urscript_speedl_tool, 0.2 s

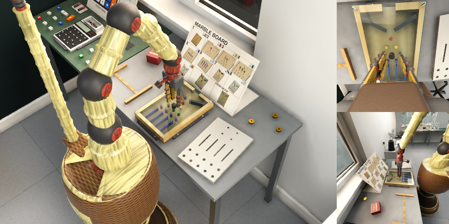R -44 1409 1235, 0 100 1, 65 0 -76, 41. Camera 1499, -4 77 64, 100 5 0

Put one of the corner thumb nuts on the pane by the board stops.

speedl(in_tool([0.088, 0.127, -0.016, 0.00, 0.00, 0.00]), a=5)
rq_move(176)
